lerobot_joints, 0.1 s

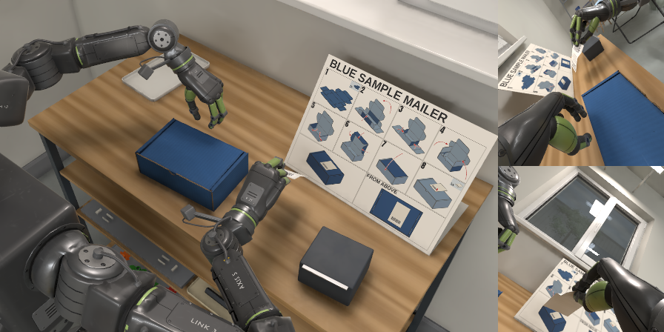R joints 62 81 -86 138 -40 -59 110, 498 -275 178, 87 7 -48, 48 3 88, 0, tips 15 40 124, 23 49 125, 6 52 125, -10 43 56, -22 42 50. L joints 88 19 -77 67 104 -69 -37, 574 -14 132, 1 0 -100, -13 99 0, 30, tips 15 -25 124, 24 -69 125, 6 -69 125, -10 -40 66, -21 -39 59. Torso joints 332. Base. Camera -131 -680 999, 54 41 -73, 60 -80 0
{"right_j1.pos": 62.3, "right_j2.pos": 80.5, "right_j3.pos": -86.5, "right_j4.pos": 138.0, "right_j5.pos": -39.6, "right_j6.pos": -58.8, "right_j7.pos": 109.7, "right_grip.pos": 0, "right_thumb_x.pos": 14.6, "right_thumb_y.pos": 40.0, "right_thumb_z.pos": 124.0, "right_index_x.pos": 23.3, "right_index_y.pos": 49.2, "right_index_z.pos": 125.3, "right_middle_x.pos": 6.0, "right_middle_y.pos": 52.2, "right_middle_z.pos": 125.3, "right_ring_x.pos": -10.0, "right_ring_y.pos": 42.6, "right_ring_z.pos": 55.9, "right_little_x.pos": -21.9, "right_little_y.pos": 42.0, "right_little_z.pos": 50.4, "left_j1.pos": 87.6, "left_j2.pos": 19.3, "left_j3.pos": -76.6, "left_j4.pos": 67.5, "left_j5.pos": 104.2, "left_j6.pos": -69.1, "left_j7.pos": -37.5, "left_grip.pos": 31, "left_thumb_x.pos": 14.7, "left_thumb_y.pos": -24.7, "left_thumb_z.pos": 124.2, "left_index_x.pos": 24.0, "left_index_y.pos": -69.4, "left_index_z.pos": 125.4, "left_middle_x.pos": 6.0, "left_middle_y.pos": -69.5, "left_middle_z.pos": 125.2, "left_ring_x.pos": -9.8, "left_ring_y.pos": -40.3, "left_ring_z.pos": 66.1, "left_little_x.pos": -21.3, "left_little_y.pos": -38.9, "left_little_z.pos": 59.4, "t1.pos": 331.6, "forward.pos": 0.0, "left.pos": 0.0, "turn_left.pos": 0.0}

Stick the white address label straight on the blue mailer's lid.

{"right_j1.pos": 65.1, "right_j2.pos": 70.9, "right_j3.pos": -89.3, "right_j4.pos": 138.3, "right_j5.pos": -36.5, "right_j6.pos": -67.1, "right_j7.pos": 103.1, "right_grip.pos": 0, "right_thumb_x.pos": 16.7, "right_thumb_y.pos": 50.2, "right_thumb_z.pos": 120.3, "right_index_x.pos": 22.8, "right_index_y.pos": 46.8, "right_index_z.pos": 123.6, "right_middle_x.pos": 5.8, "right_middle_y.pos": 49.0, "right_middle_z.pos": 123.9, "right_ring_x.pos": -10.5, "right_ring_y.pos": 42.1, "right_ring_z.pos": 56.6, "right_little_x.pos": -21.5, "right_little_y.pos": 42.0, "right_little_z.pos": 50.3, "left_j1.pos": 87.6, "left_j2.pos": 19.4, "left_j3.pos": -76.6, "left_j4.pos": 67.5, "left_j5.pos": 104.2, "left_j6.pos": -69.0, "left_j7.pos": -37.5, "left_grip.pos": 31, "left_thumb_x.pos": 14.8, "left_thumb_y.pos": -24.2, "left_thumb_z.pos": 124.8, "left_index_x.pos": 24.1, "left_index_y.pos": -69.6, "left_index_z.pos": 125.5, "left_middle_x.pos": 6.0, "left_middle_y.pos": -69.2, "left_middle_z.pos": 125.8, "left_ring_x.pos": -9.8, "left_ring_y.pos": -40.3, "left_ring_z.pos": 65.6, "left_little_x.pos": -21.1, "left_little_y.pos": -39.0, "left_little_z.pos": 58.7, "t1.pos": 332.0, "forward.pos": -0.2, "left.pos": -0.1, "turn_left.pos": 0.0}
